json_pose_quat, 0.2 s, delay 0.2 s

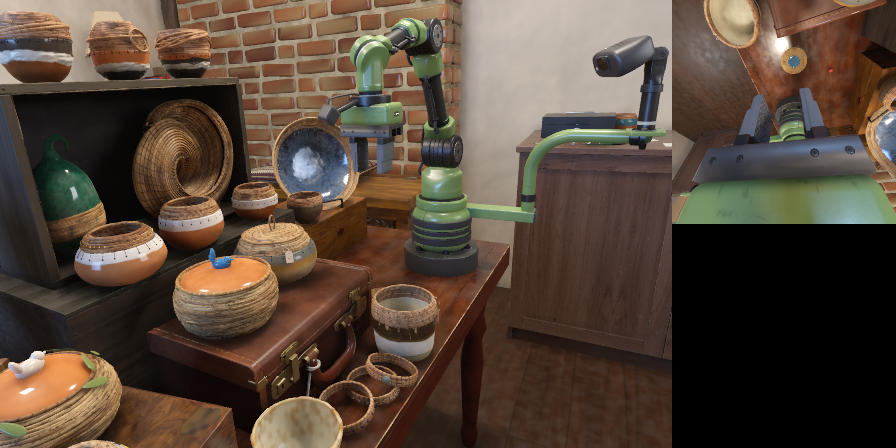R 301 -31 940, -1 -1 -100, -8 -100 1, 37. Camera 998 308 1081, -81 -49 -30, -50 86 -6
{"arm": {"position": [0.301, -0.031, 0.940], "rotation": [0.003, 0.999, -0.042, -0.002], "gripper": 0.037}}

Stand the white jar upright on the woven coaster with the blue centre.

{"arm": {"position": [0.351, 0.040, 0.861], "rotation": [0.001, 0.993, -0.118, 0.002]}}
